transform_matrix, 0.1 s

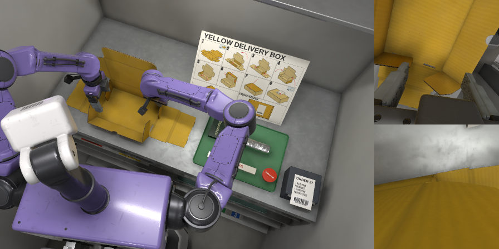R 525 -53 82, 20 -5 -98, -24 -97 0, 0. L 489 168 120, -5 -6 -100, -100 5 5, 86. Base. Camera -74 -209 1186, 42 3 -91, 13 -99 3
right matrix: 0.952 -0.236 0.196 0.525 -0.231 -0.972 -0.047 -0.053 0.202 -0.001 -0.979 0.082; gripper: 0.000
left matrix: -0.042 -0.998 -0.053 0.489 -0.997 0.046 -0.062 0.168 0.064 0.050 -0.997 0.120; gripper: 0.086
base: 0.000 0.000 0.000

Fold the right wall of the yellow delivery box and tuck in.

right matrix: 0.951 -0.237 0.199 0.529 -0.232 -0.972 -0.048 -0.054 0.205 -0.001 -0.979 0.072
left matrix: -0.208 -0.978 -0.015 0.479 -0.978 0.208 -0.006 0.200 0.009 0.013 -1.000 0.104
